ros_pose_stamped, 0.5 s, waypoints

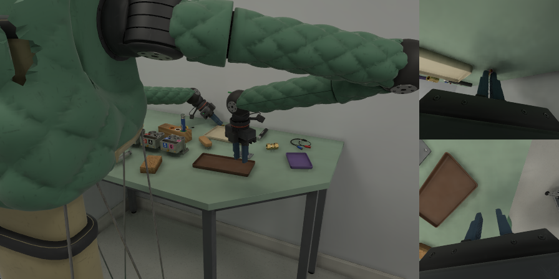R 463 -327 117, 6 -3 -100, -48 -88 0, 30. L 1015 -43 16, 16 -69 -71, 97 22 0, 5. Base. Camera -572 -628 658, 85 35 -40, 37 -93 -1
right_pose: {position: {x: 0.4632, y: -0.3266, z: 0.1172}, orientation: {x: 0.968, y: -0.248, z: 0.032, w: 0.006}}
right_gripper: {position: 0.0304}
left_pose: {position: {x: 1.0153, y: -0.0435, z: 0.0161}, orientation: {x: 0.576, y: 0.723, z: -0.239, w: 0.298}}
left_gripper: {position: 0.0050}
base: {forward: 0.0000, left: 0.0000, turn_left: 0.000}

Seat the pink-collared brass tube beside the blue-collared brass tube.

right_pose: {position: {x: 0.4629, y: -0.3259, z: 0.1176}, orientation: {x: 0.968, y: -0.248, z: 0.032, w: 0.006}}
left_pose: {position: {x: 1.0047, y: -0.0208, z: 0.0148}, orientation: {x: 0.561, y: 0.733, z: -0.233, w: 0.306}}
left_gripper: {position: 0.0180}
base: {forward: 0.0001, left: -0.0001, turn_left: -0.001}
